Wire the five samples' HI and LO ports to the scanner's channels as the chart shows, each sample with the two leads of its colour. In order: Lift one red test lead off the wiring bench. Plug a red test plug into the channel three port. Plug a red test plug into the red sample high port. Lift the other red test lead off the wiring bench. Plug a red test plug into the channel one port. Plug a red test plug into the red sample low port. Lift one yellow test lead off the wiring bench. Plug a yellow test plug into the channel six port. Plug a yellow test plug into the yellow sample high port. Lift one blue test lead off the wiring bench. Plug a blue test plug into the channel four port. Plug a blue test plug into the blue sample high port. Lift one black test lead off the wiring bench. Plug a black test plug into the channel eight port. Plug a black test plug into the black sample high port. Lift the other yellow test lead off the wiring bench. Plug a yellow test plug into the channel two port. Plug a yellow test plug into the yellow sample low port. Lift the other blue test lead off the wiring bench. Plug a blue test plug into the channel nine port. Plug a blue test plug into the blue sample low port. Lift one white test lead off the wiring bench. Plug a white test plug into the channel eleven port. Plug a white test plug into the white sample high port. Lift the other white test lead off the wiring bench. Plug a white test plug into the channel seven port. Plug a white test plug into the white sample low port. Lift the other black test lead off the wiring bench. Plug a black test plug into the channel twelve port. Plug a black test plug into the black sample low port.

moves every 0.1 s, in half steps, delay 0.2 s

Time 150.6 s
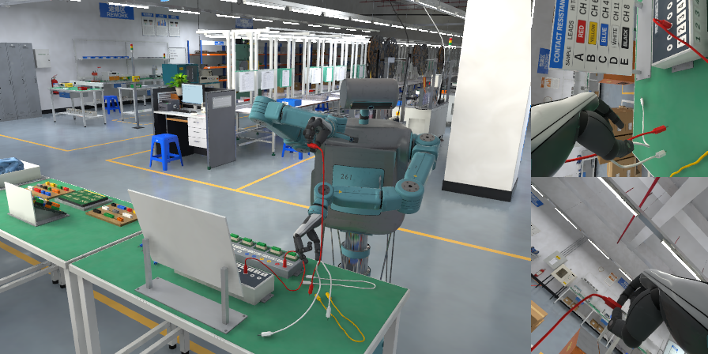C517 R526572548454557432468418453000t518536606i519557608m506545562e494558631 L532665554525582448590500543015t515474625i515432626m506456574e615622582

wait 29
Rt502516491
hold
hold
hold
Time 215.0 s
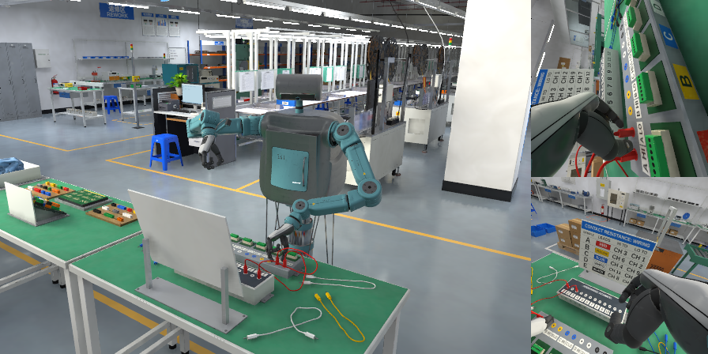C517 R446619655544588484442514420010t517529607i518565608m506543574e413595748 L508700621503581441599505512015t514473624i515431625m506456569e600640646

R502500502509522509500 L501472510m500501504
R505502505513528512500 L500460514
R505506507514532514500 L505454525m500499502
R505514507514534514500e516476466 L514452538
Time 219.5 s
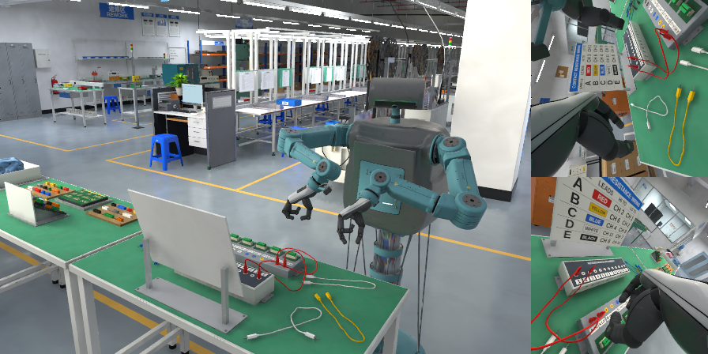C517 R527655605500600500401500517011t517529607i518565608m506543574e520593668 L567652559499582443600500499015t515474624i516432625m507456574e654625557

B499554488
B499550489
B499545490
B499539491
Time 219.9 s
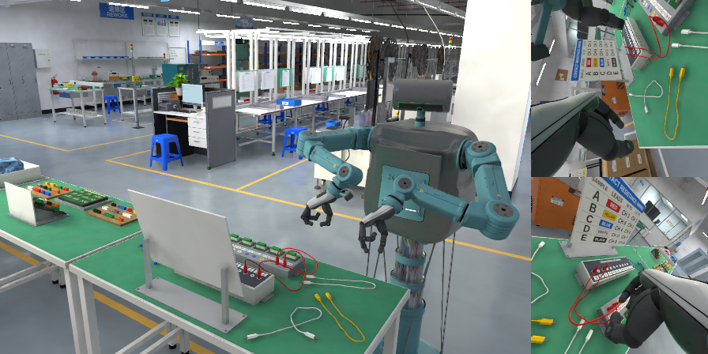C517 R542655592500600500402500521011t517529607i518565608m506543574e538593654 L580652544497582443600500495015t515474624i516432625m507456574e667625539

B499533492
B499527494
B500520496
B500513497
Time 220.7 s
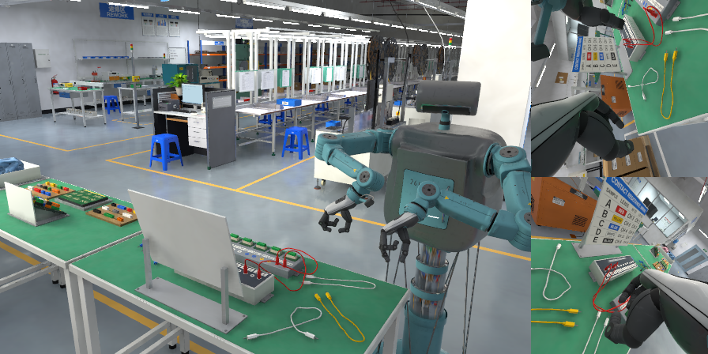C517 R555655580500600501403500524011t517529607i518565608m506543574e555593641 L591652531495582443600500491015t515474624i516432625m507456574e679625520

hold
R500504500500488500500 L485496506
R498510500500478500500 L470494514
R496522502500468500500 L457490521
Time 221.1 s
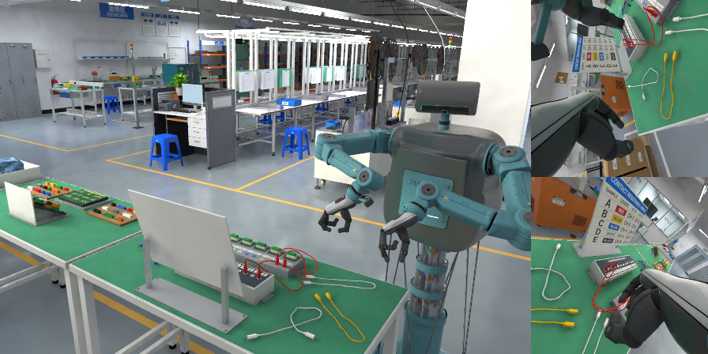C517 R555655580500600500403500523011t517529607i518565608m506543574e554593641 L591652531495582443600500492015t515474624i516432625m507456574e679625521

R494534501500464500500 L451488524
R492548499500462500500 L449488524
R490558501500462500500 L451490524
R490568501498460500500e489522527 L459490519
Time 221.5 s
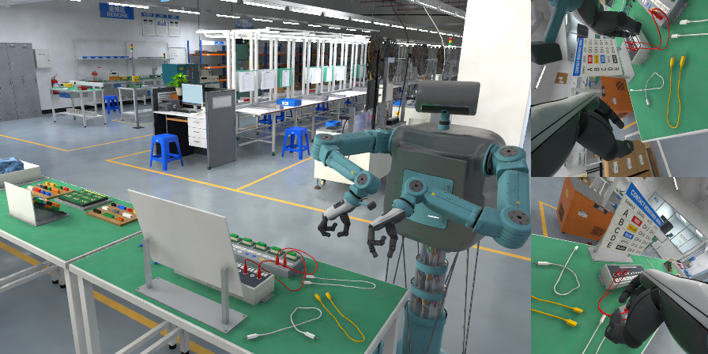C517 R554660580500600501400500500011t517529607i518565608m506543574e552595645 L582650535495582443600500492015t515474624i516432625m507456574e670625524

R488574501498460500500 L470494514
R488578499498460500500 L485496508
R488582499500462500500
R488582501500462500500e498532520
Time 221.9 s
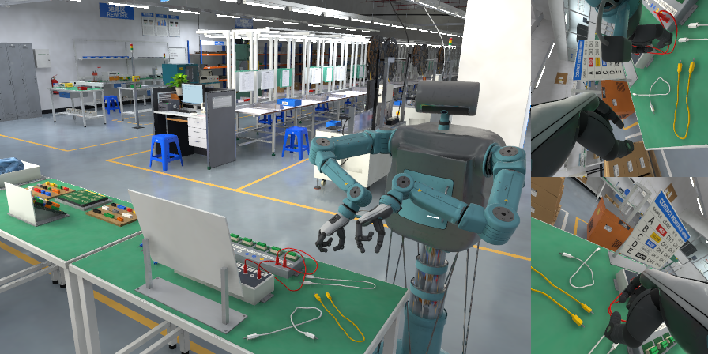C517 R551675580500600501404500471011t517529607i518565608m506543574e550600650 L574649539495582443600500492015t515474624i516432625m507456574e661624528

R490580501498462500500e500532516
R490576499498462500500e502532514
R492574499498464500500e505534511
R494566499498474500500
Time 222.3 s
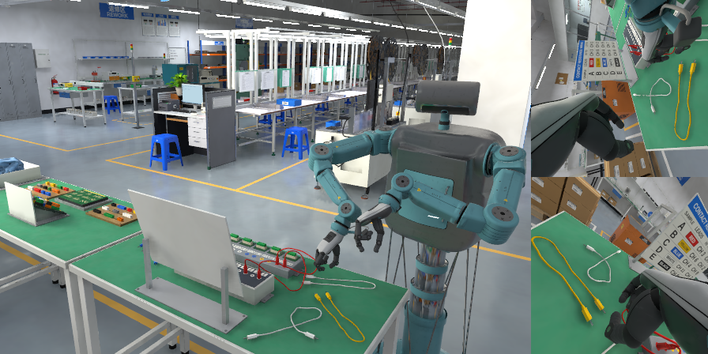C517 R549690580499600501414500449011t517529607i518565608m506543574e550607654 L574648539495582443600500492015t515474624i516432625m507456574e661624528

R496554502
R498530500500496500500
R500510500
hold
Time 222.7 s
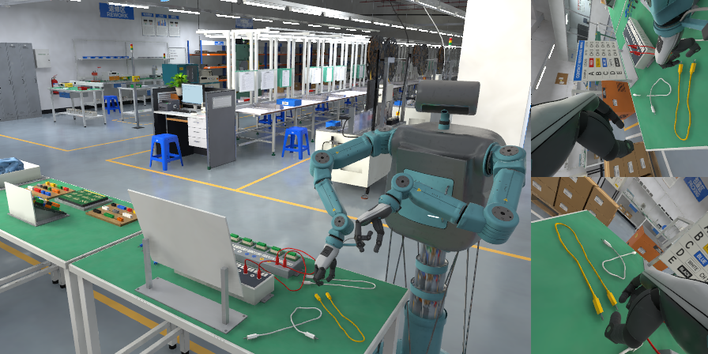C517 R548704580500600500425500433011t517529607i518565608m506543574e551614655 L574649539495582443600500492015t515474624i516432625m507456574e661624528

hold
hold
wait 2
R504508497500514500500
R509514493500528500500
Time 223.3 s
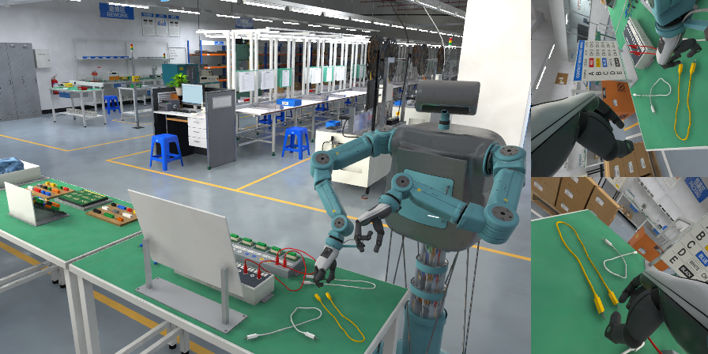C517 R548705580500600500426500433011t517529607i518565608m506543574e552615655 L574649539495582443600500492015t515474624i516432625m507456574e661624528

R511518491500532500500
R509516491500532500500
R509518493500532500500e520520470
R511518493500530500500e522520470
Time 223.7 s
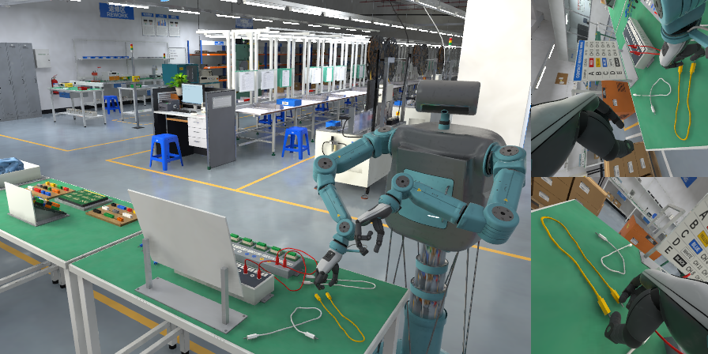C517 R550708579500600500415500448011t517529607i518565608m506543574e554619652 L574649539495582443600500492015t515474624i516432625m507456574e661624528

R507522495500520502500e519520480
R502524498e513518490
R500524502e509514495
R500516500
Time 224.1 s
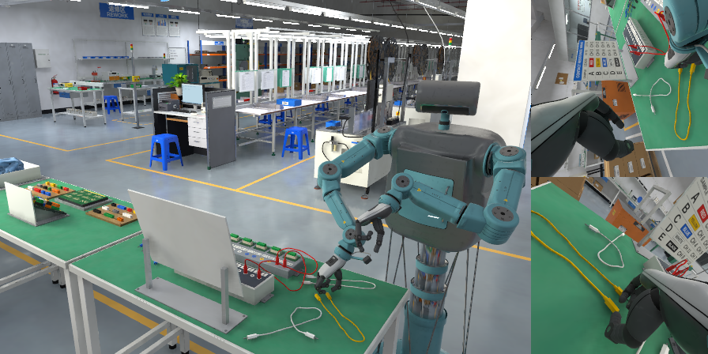C517 R552711577500600500407500463011t517529607i518565608m506543574e558623646 L574649539495582443600500492015t515474624i516432625m507456574e661624528

hold
R500504500
hold
hold
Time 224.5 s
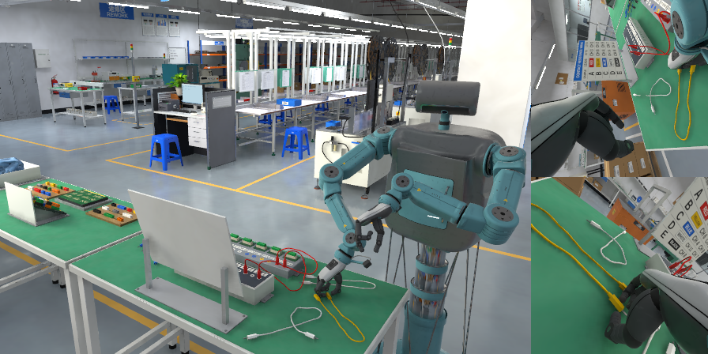C517 R552715578499600500407500463010t517529607i518565608m506543574e560625645 L574648539495582443600500492015t515474624i516432625m507456574e661624528

hold
Rt500505500i500495500
hold
Ri500495500
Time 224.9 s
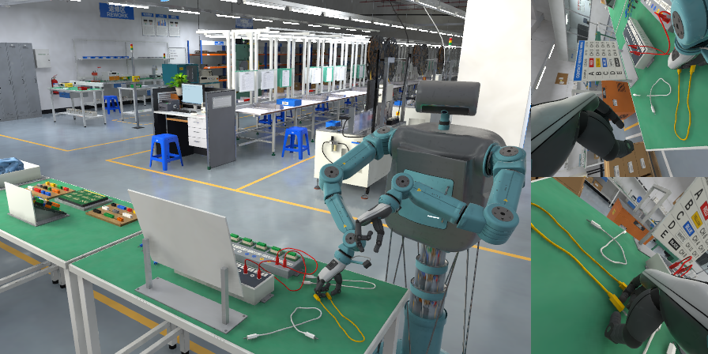C517 R552715578499600500407500463010t517529607i518565608m506543574e560626645 L574649539495582443600500492015t515474624i516432625m507456574e661624528

Ri500495500
Ri500495500
Rt501500498i501497498
R500500500t501508495i502492495m500500498
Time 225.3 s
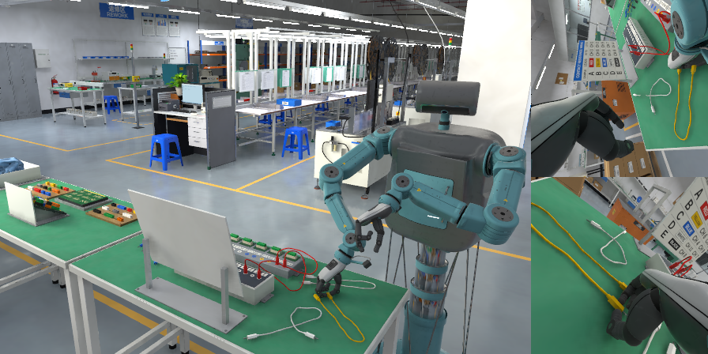C517 R552715578499600500407500463003t517533607i518560608m506543574e560626645 L574649539495582443600500492015t515474624i516432625m507456574e661624528

Rt502515491i503487491m500500497
R500496500t502516491i503486491m500500497
R500490500t502517491i503484491m500500497
R500482500m500500497
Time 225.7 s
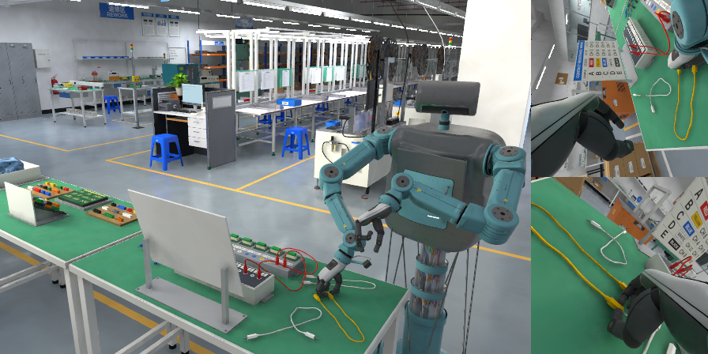C517 R552715578500600500407500463000t518535605i519556606m507543572e560626645 L574649539495582443600500492015t515474624i516432625m507456574e661624528

R500476500m500500497
R500460500t502517490m500500497
R500438498
R498418500i503484489m500500497e474448511
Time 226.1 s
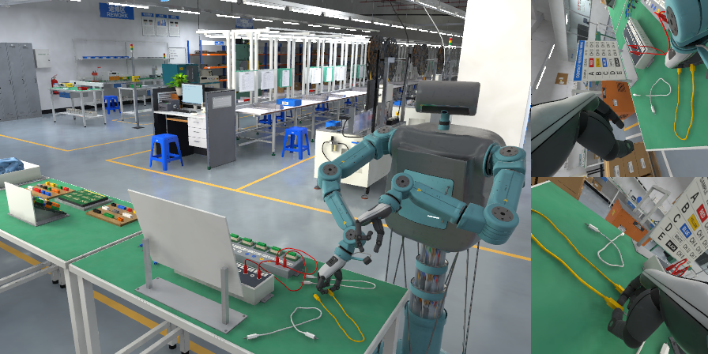C517 R552711578500600500407500463000t518535606i519556607m507544568e559624646 L574649539495582443600500492015t515474624i516432625m507456574e661624528

R500402500500500498500e474438511
R500392500m500500497e476436513
R500388498500500500500e480438512
R498390498e482436512
